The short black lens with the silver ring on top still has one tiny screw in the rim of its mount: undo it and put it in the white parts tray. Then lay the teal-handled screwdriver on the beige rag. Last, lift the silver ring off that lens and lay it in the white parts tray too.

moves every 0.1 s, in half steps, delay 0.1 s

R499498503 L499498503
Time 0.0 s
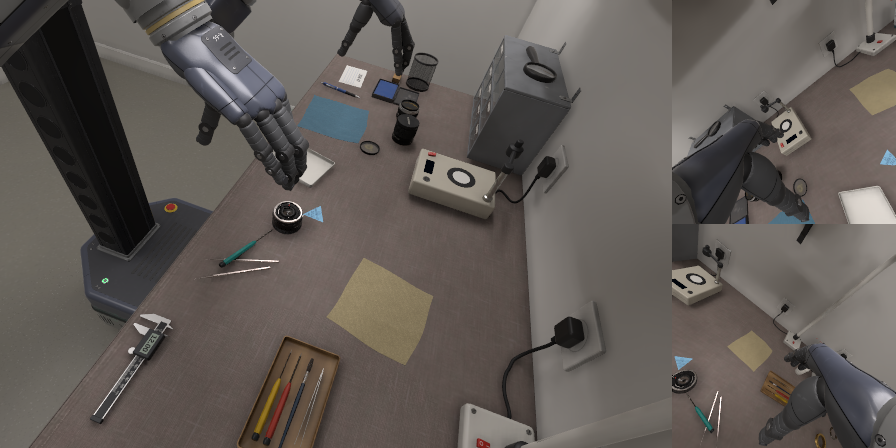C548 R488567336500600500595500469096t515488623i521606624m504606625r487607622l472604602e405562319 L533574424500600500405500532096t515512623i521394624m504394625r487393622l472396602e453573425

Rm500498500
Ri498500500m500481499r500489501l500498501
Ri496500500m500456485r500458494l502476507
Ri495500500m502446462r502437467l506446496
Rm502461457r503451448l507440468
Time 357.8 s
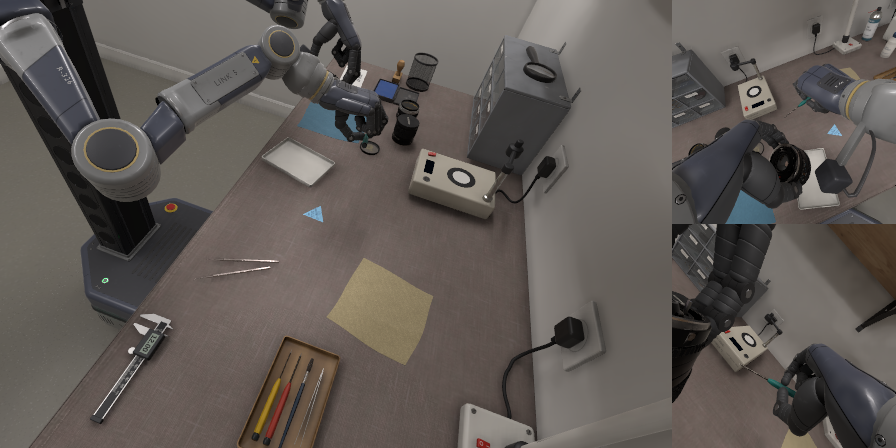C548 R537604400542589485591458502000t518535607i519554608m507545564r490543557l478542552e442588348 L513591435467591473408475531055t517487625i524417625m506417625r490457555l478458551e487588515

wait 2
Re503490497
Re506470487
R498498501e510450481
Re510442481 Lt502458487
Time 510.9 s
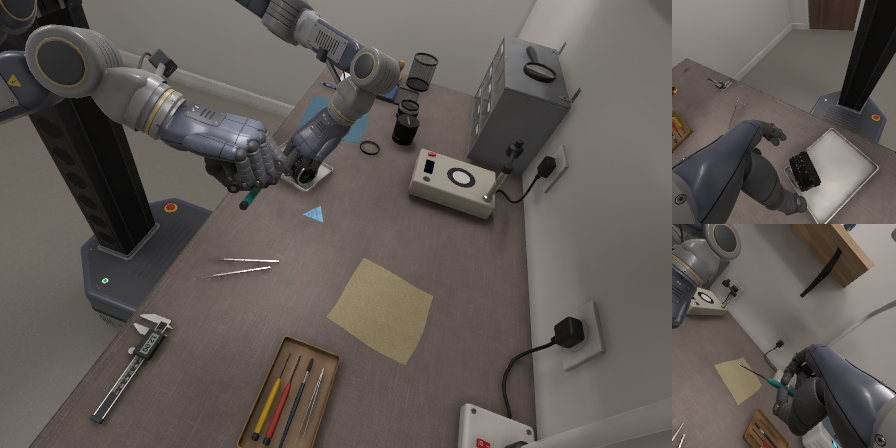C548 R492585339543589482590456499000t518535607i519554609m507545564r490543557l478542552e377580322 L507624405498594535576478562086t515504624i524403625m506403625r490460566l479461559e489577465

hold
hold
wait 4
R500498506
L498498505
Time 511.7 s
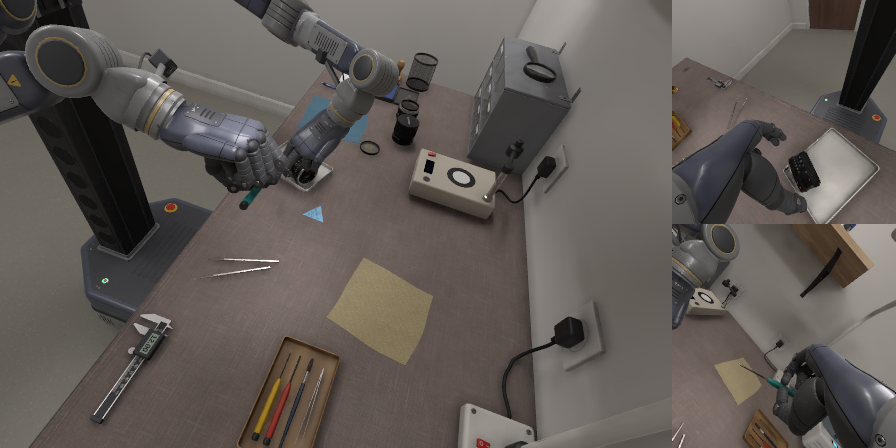C548 R492585339543589482590456499000t518535607i519554609m507545564r490543557l478542552e378580322 L507624405498594535575479562086t515504624i524403625m506403625r490460566l479461559e489577465

hold
hold
hold
L499518509t500499500i500501500m500501500
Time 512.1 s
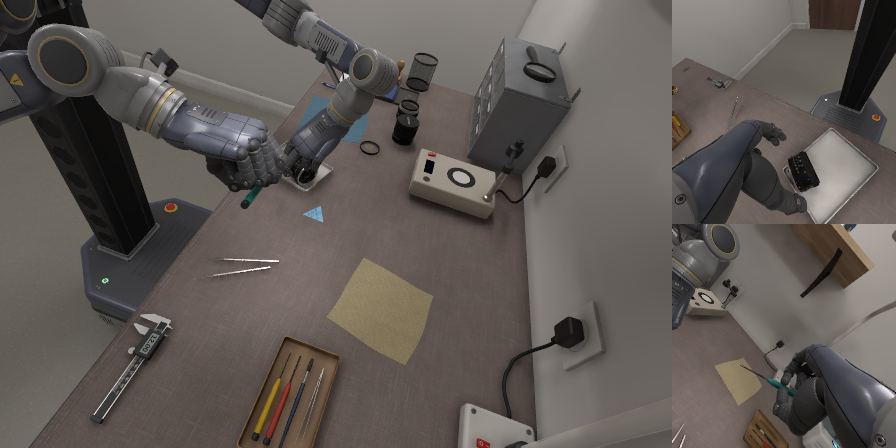C548 R492585339543589482590456499000t518535607i519554609m507545564r490543557l478542552e378580322 L507624406498594535575479562086t515504624i524403625m506403625r490460566l479461559e490577465

L498538516
L499542518
L500536515e499510513
L498528512e499508509
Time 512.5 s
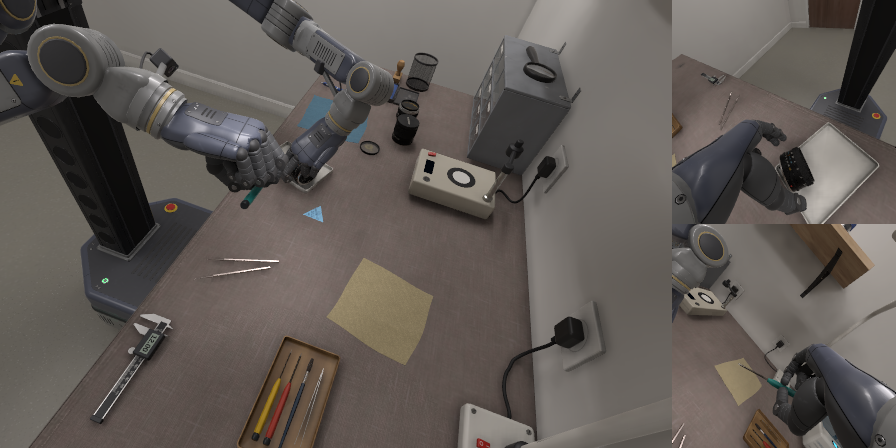C548 R492585339543589482590456499000t518535607i519554609m507545564r490543557l478542552e378580322 L507633408498594535575478562084t515503624i524404625m506404625r490460566l479461559e489581468

L497522510
L497516510
L499512509
hold
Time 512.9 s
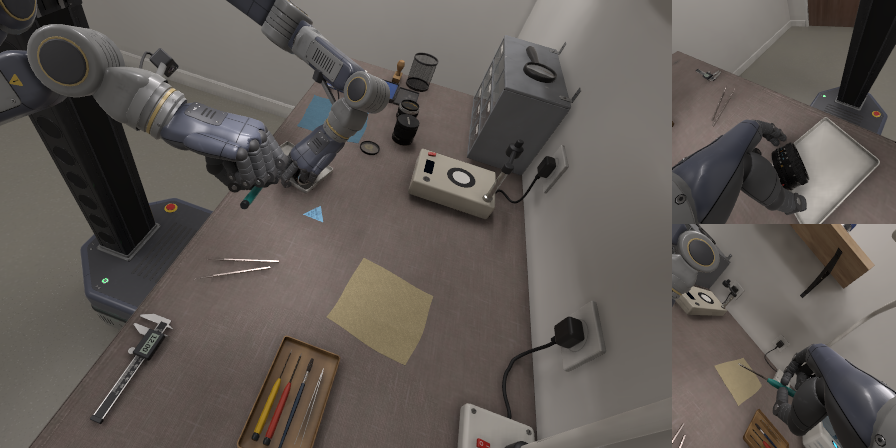C548 R492585339543589482590456499000t518535607i519554609m507545564r490543557l478542552e378580322 L507637410498594535575478562084t515503624i524404625m506404625r490460566l479461559e489583470

hold
Lt500495500i500504500m500504500
Lt500494500i500505500m500505500
Lt500494500i500505500m500505500
Lt500494500i500505500m500505500
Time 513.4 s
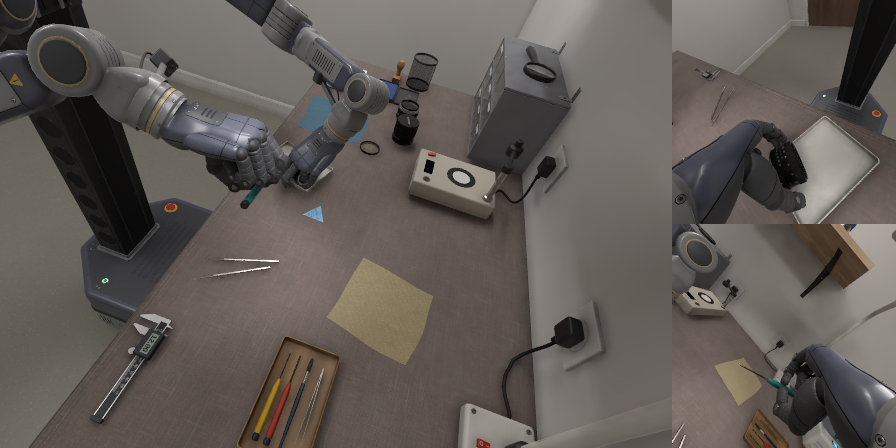C548 R492585339543589482590456499000t518535607i519554609m507545564r490543557l478542552e378580322 L507637410498594535575478562075t515498624i524408625m506408625r490460566l479461559e489584470

Lt500494500i500505500m500505500
Lt500495500i500505500m500505500
Lt500495500i500505500m500505500
Lt500495500i500505500m500505500
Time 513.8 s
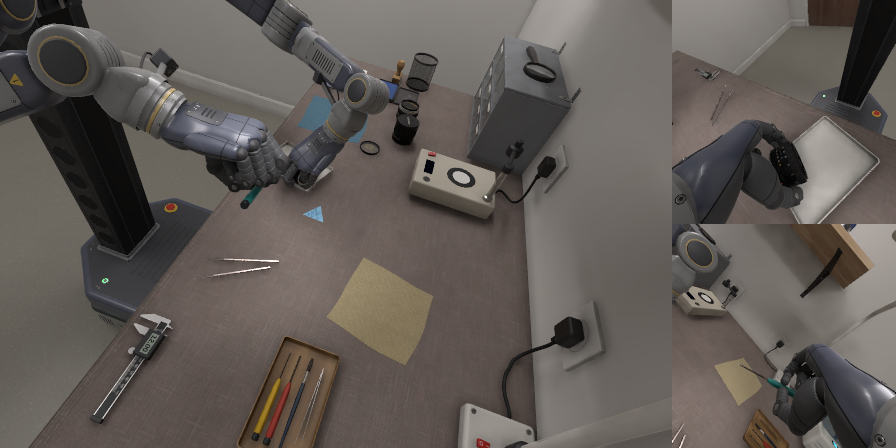C548 R492585339543589482590456499000t518535607i519554609m507545564r490543557l478542552e378580322 L507637410498594535575479562063t515492624i524414625m506414625r490460566l479461559e489584470

Lt499500500i500505500m500505500
Lt500493500i500503500m500503500
Lt501476497i499510499m500509498r500499498l500500498
Lt503460491i499517498m500516496r500500497
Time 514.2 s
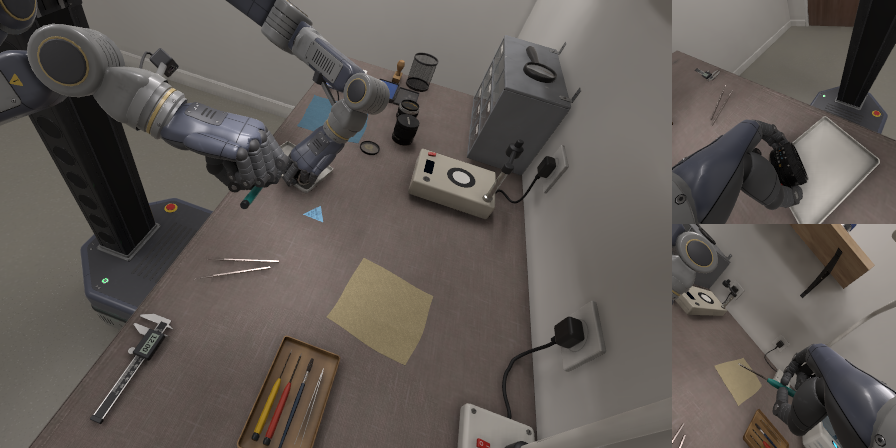C548 R492585339543589482590456499000t518535607i519554609m507545564r490543557l478542552e378580322 L507637410498594535575478562058t515490624i524417625m506417625r490460566l479461559e489584470

Lt504458489i498520497m500519495r500500497l501500497
Lt504457488i498523496m500522494r500500497
Lt504458488r500500497l501499498
Lr500500497l500499498
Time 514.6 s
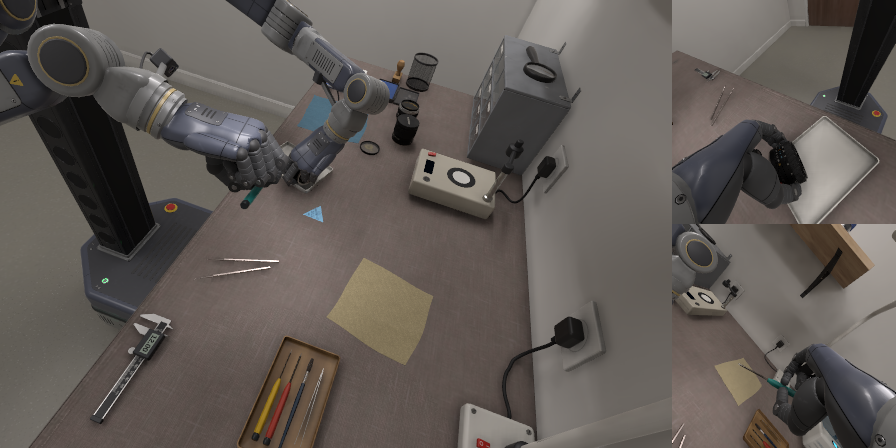C548 R492585339543589482590456499000t518535607i519554609m507545564r490543557l478542552e378580322 L507637410498594535575478562055t515488624i524418625m507418625r490460562l479461555e489584470

Lr500500497l500500498
Ll500500498
Lr500499497l500499498
hold
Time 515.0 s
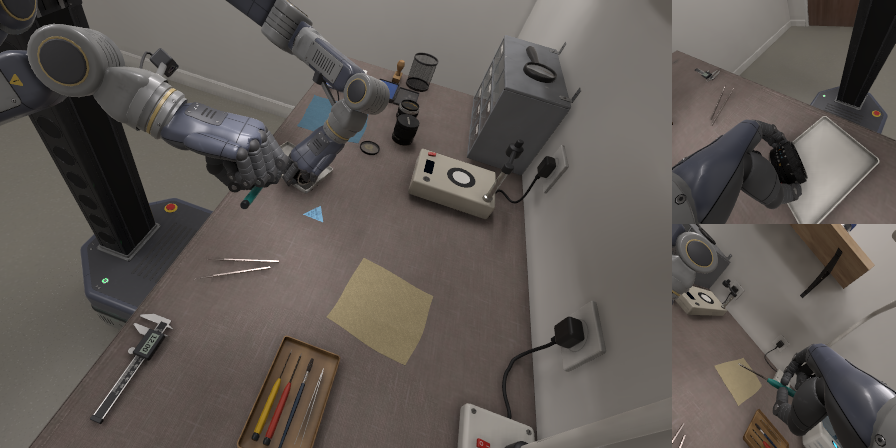C548 R492585339543589482590456499000t518535607i519554609m507545564r490543557l478542552e378580322 L507637410498594535575478562055t515488624i524418625m507418625r490460558l479460553e489584470

L499494503
L499488503r499499499l500499499
L500482504
L500478504
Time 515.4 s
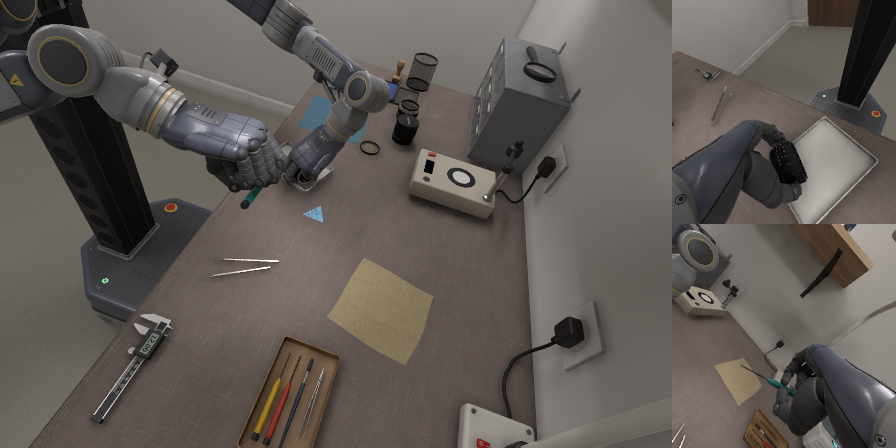C548 R492586339543589482590456499000t518535607i519554609m507545564r490543557l478542552e378580322 L507635410498594535575478562055t515488624i524418625m507417625r490458557l478458551e489583470

L501470504r500499499
L502462506
L503456507
L503458507
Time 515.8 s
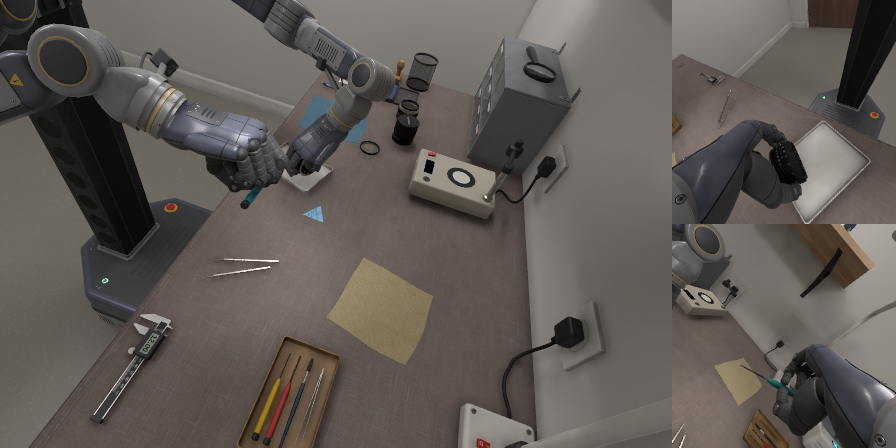C548 R492585339543589482590456499000t518535607i519554609m507545564r490543557l478542552e378580322 L508628411498594535575479562055t515488624i524418625m507417625r490458556l478458551e490580471

L501472504
hold
hold
hold
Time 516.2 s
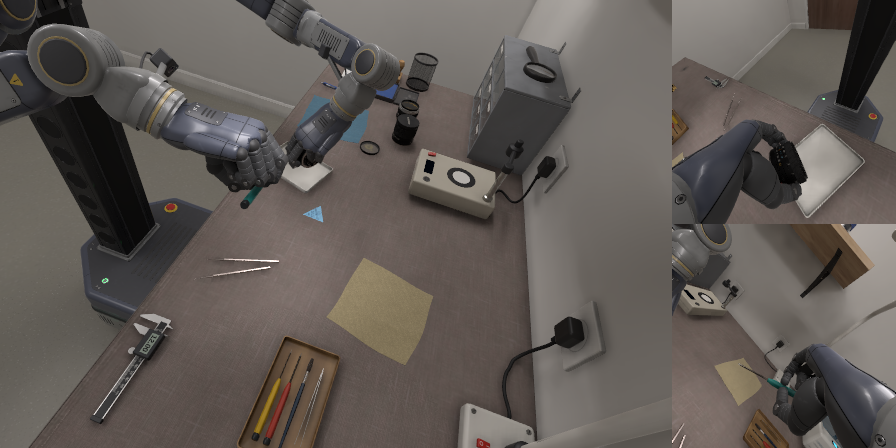C548 R492585339543589482590456499000t518535607i519554609m507545564r490543557l478542552e378580322 L508624411498594535575479562055t515488624i524418625m507418625r490458556l478458551e491579471

L491486484
L484472465497498497500t505458487m499521494r500499500
L478474461490496487500e502492499
L476484473482494477500
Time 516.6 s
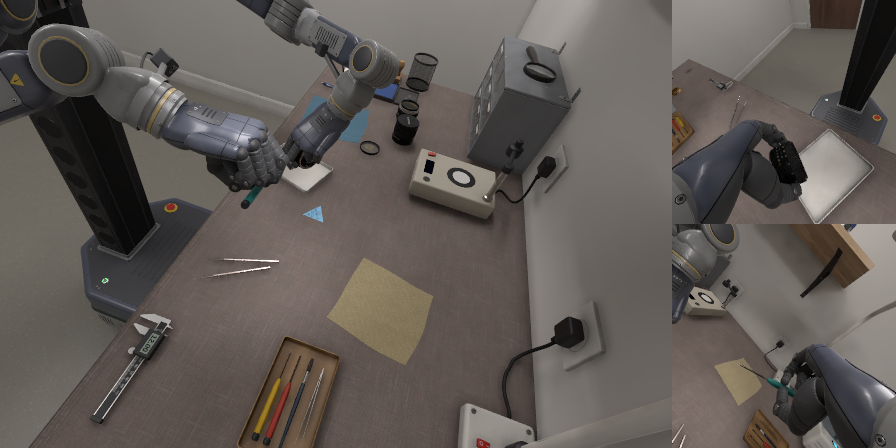C548 R492586339543589482590456499000t518535607i519554609m507545564r490543557l478542552e378580322 L506621404502595532573477564055t516488624i524417625m506418625r490457556l478458551e491577469

L479494485479492474500
R498496505 L481498490479490474500
L480502493479492474500
L479504491478492472500
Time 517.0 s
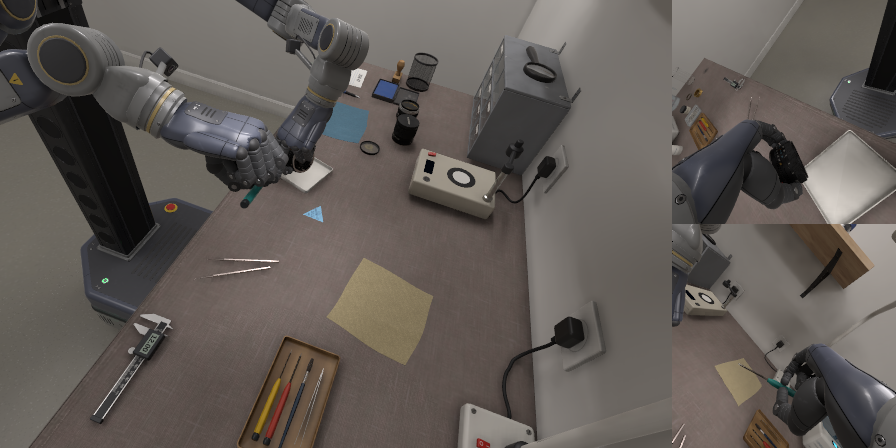C548 R492585339543589482590456499000t518535607i519554609m507545564r490543557l478542552e378580322 L502621401520596517564474572055t517488624i524417625m506418625r490457556l478458551e491584479

L479502491478492472500
L482502492478492472500
L482504492479492474500e490526534
L482502492477492475500e489524532
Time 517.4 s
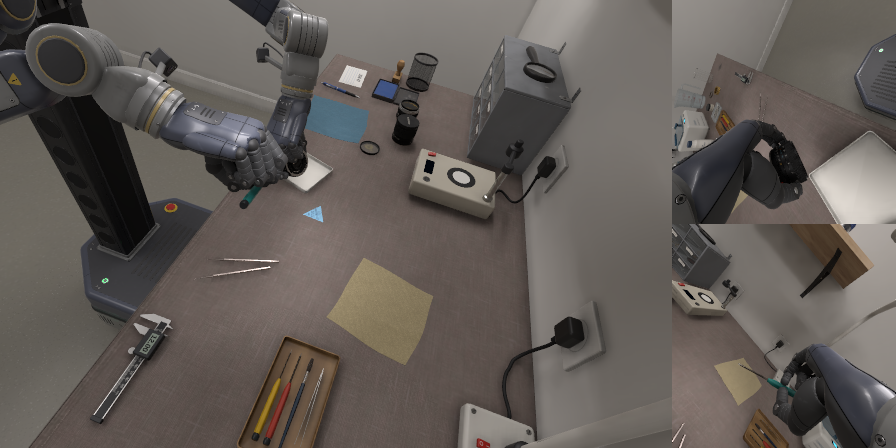C548 R492585339543589482590456499000t518535607i519554609m507545564r490543557l478542552e378580322 L499622398539592504554474580055t517488624i524417625m506418625r490457556l478458551e489591487

L479502491478492472500
L479504491478492472500
L481506490478492472500t502458488m499521495
L481506490478490472500
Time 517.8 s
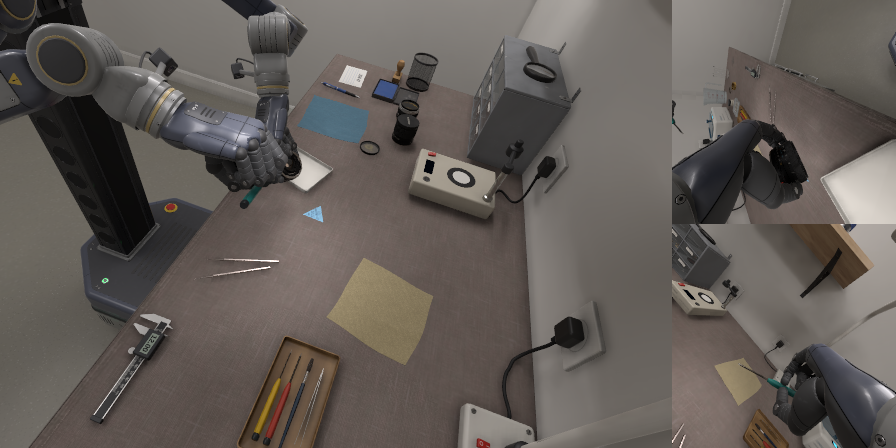C548 R492585339543589482590456499000t518535607i519554609m507545564r490543557l478542552e378580322 L496622395558581492543478587055t517488624i523417625m506418625r490457556l478458551e485598492

L481504490478490472500
L482504492479492474500
L484506491478492472500
L483506490478492472500t501458488m500520495
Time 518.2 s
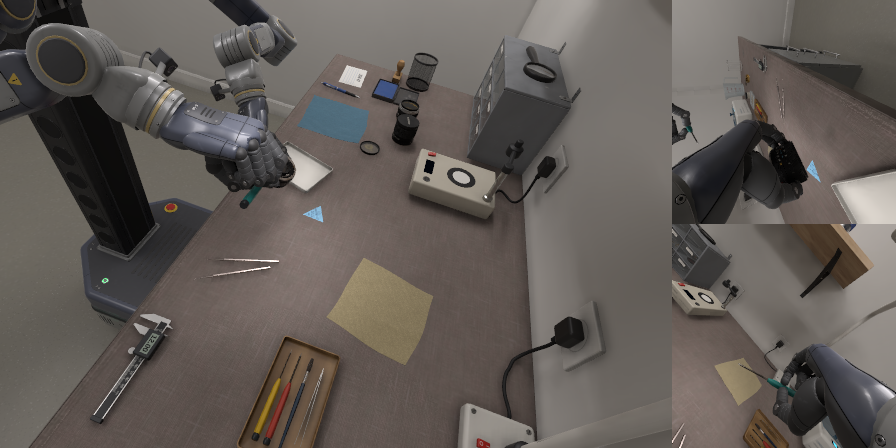C548 R492585339543589482590456499000t518535607i519554609m507545564r490543557l478542552e378580322 L493623392574566485532485593055t517488624i523417625m505418625r490457556l478458551e478607495

L481504490480492471500e461540505
L483504490480490471500e457540504
L485508489478490472500e448542506
L485514489478492472500e445542507
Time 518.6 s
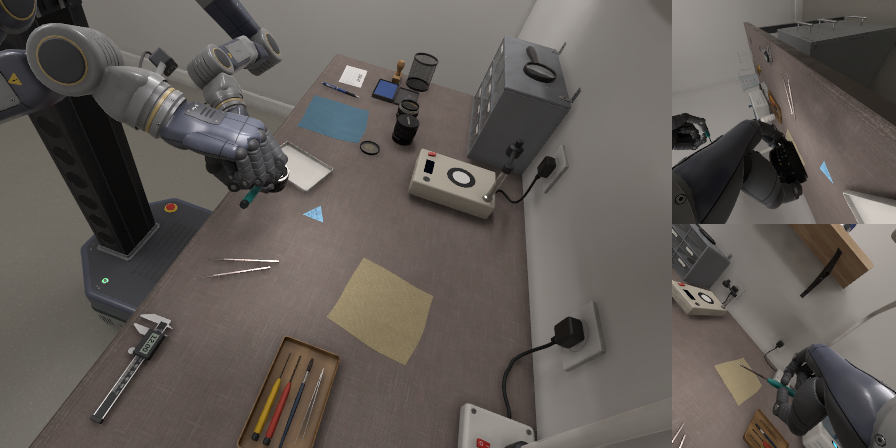C548 R492585339543589482590456499000t518535607i519554609m507545564r490543557l478542552e378580322 L489624389587546482524494597055t516488624i523417625m505418625r490457556l478458551e468616496

L489532494485494478500
L493546499490496487500
L496546500494500491500
L498538501499500496500t501458488
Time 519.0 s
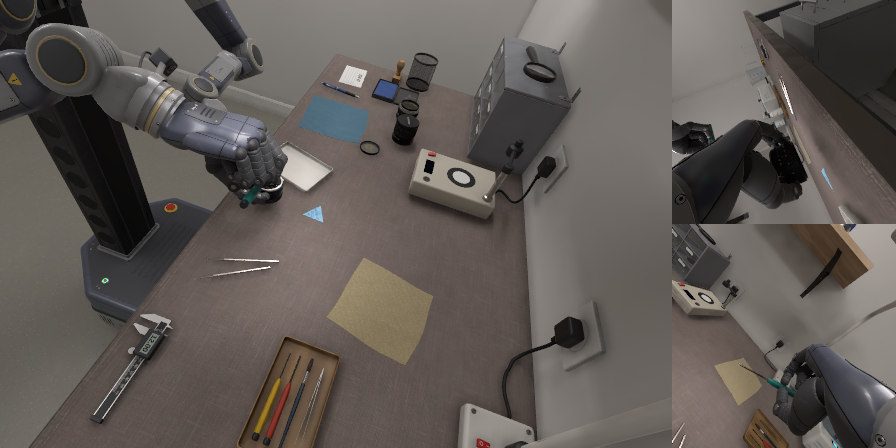C548 R492585339543589482590456499000t518535607i519554609m507545564r490543557l478542552e378580322 L488633387592534481520500598055t516488624i523417625m505418625r490457556l478458551e458622499

L499528503
L499518503
L499510503
hold
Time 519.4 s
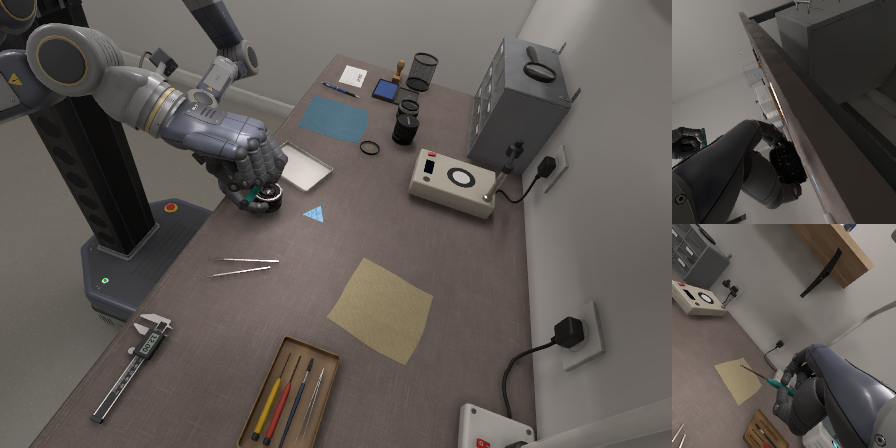C548 R492585339543589482590456499000t518535607i519554609m507545564r490543557l478542552e378580322 L488638387592534481520500598055t515488624i523417625m506418625r490457556l478458551e455623499

hold
hold
L499502503
L499506503
L499508503
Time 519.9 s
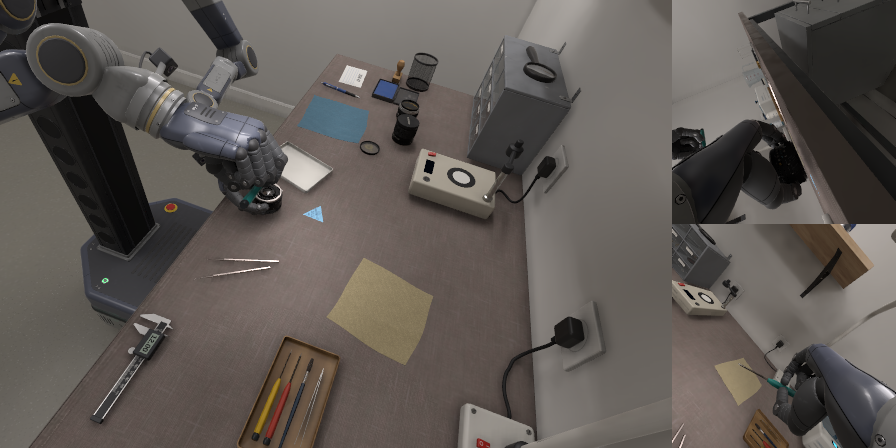C548 R492585339543589482590456499000t518535607i519554609m507545564r490543557l478542552e378580322 L488639387592534481520500598055t515488624i523417625m506418625r490457556l478458551e455623499

L499508503
L499506503
L499504503
hold
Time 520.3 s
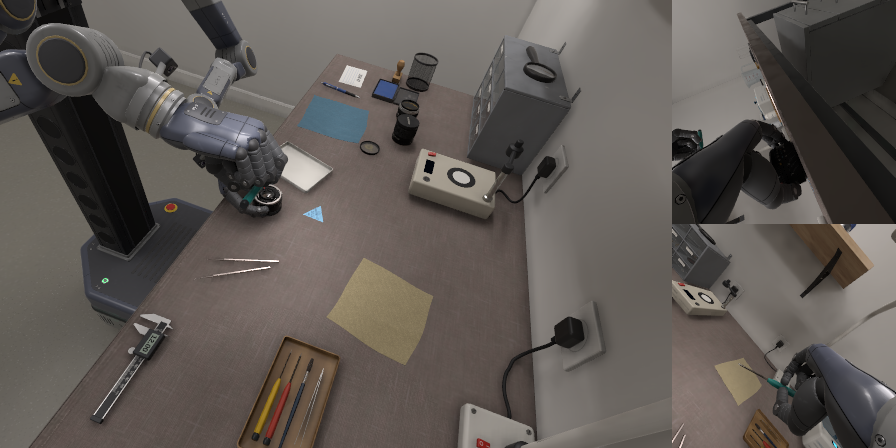C548 R492585339543589482590456499000t518535607i519554609m507545564r490543557l478542552e378580322 L488640387592534481520500598055t515488624i523417625m505418625r490457556l478458551e454624499

L499502503
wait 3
L499502503t501478496i500511499m500511498
Lt501500500i500501500m500501500
Lt500501500i500498500m500499500
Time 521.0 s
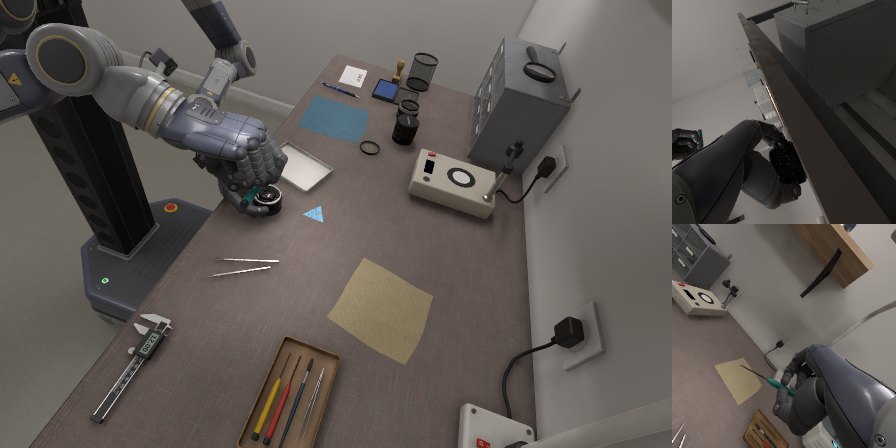C548 R492585339543589482590456499000t518535607i519554609m507545564r490543557l478542552e378580322 L488640387592534481520500598056t515489624i523417625m505418625r490457556l478458551e454624500

Lt500501500i500497500m500497500
Lt500502500i500496500m500496500
Lt501509499i500493500m500492500r500501502l500501501
Lt501516499i500485500m501485500r500500504l500500503
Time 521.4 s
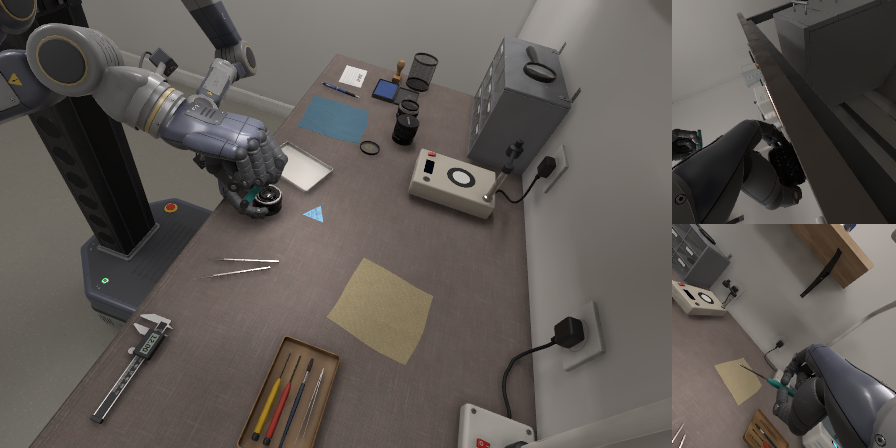C548 R492585339543589482590456499000t518535607i519554609m507545564r490543557l478542552e378580322 L488641387592534481520500598064t514492624i523413625m505414625r490457556l478458551e454624499

Lt501514500i500488501m501486500r500501504l500501504
Lt500507501i501494500m501494500r500501503
Lr500503504l501502504
L495486504t500495501i500499500r500502505l501502504
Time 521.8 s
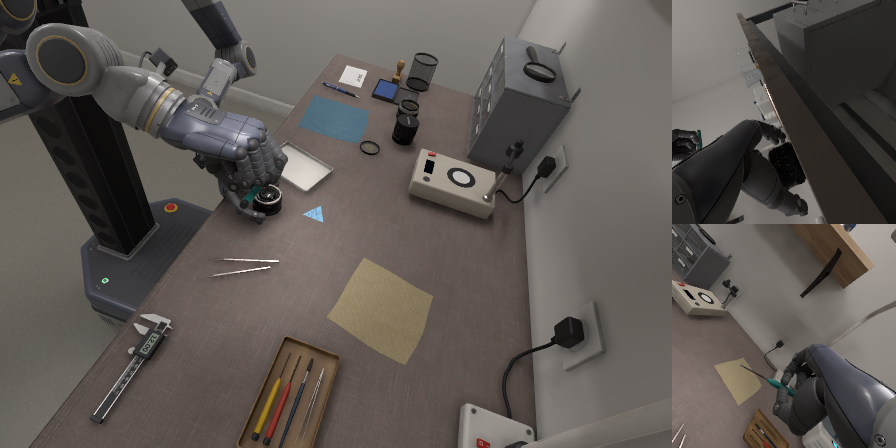C548 R492585339543589482590456499000t518535607i519554609m507545564r490543557l478542552e378580322 L488641387592534481520500598093t515508624i524400626m506400625r490458561l478460555e454624499

L483466507t500486502i500503501m500505500r500500503l501501502
L477446507t500498500i500502500m500501500r500500502l500500502
L476434505t500490501i500507501m500507500r500500499l500499500e517492489
L483428505t500505499i500499499m500499500r500500501l500500501
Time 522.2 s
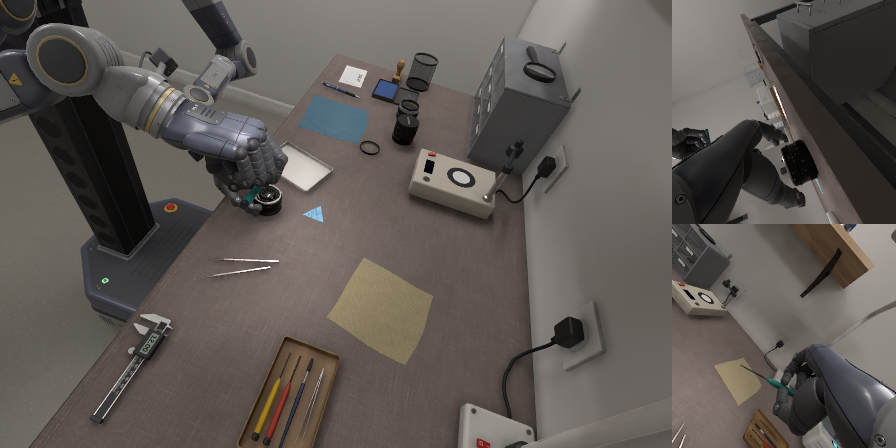C548 R492585339543589482590456499000t518535607i519554609m507545564r490543557l478542552e378580322 L484632388592534481520500598082t515500626i524403626m506403626r490460565l479461559e456623498

L489426504499498503500t500498500i500499500m500502500
L494438502496492510500t500507499i500498499m500497500
L500462500492484518500t500504499
L502482499490480523500
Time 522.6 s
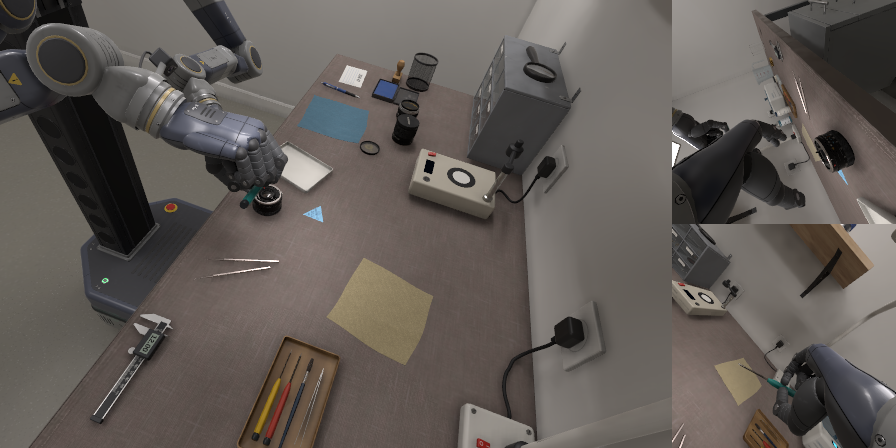C548 R492585339543589482590456499000t518535607i519554609m507545564r490543557l478542552e378580322 L483619388591539484516503599083t515501625i524403626m506404626r490460566l479461560e459622492

L504492499490478523500
L504496499490478523500
L504496499490478523500
L506496500489478526500
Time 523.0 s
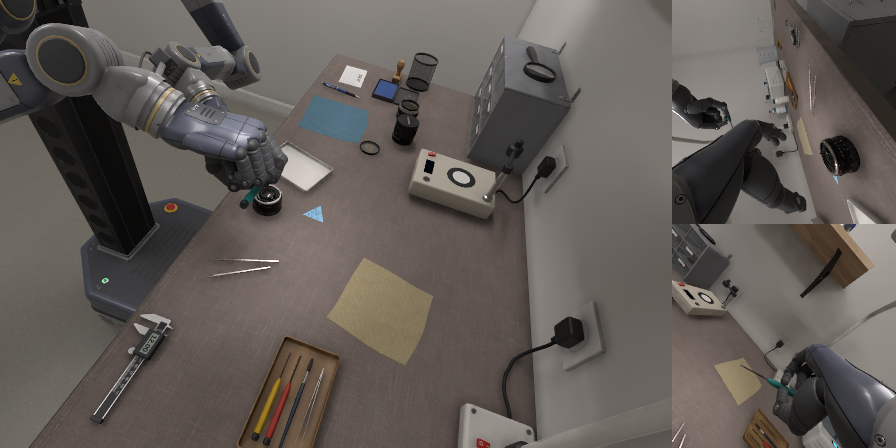C548 R492585339543589482590456499000t518535607i519554609m507545564r490543557l478542552e378580322 L483618388584555495498512599086t515503625i524403626m506403626r490460566l479461560e459621484

L506498500489478526500
L504498500490480523500
L504496500490480523500
L507496501490478523500
